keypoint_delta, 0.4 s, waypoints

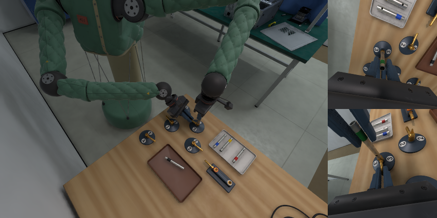R 154 704 425, 70 61 -38, -59 19 -78, 8. L 191 627 399, 0 100 0, -65 1 -76, 23. Camera 735, 2 82 57, 100 -2 0

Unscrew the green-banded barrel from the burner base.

R500500500496501494505498506 L500500500484500535514500465
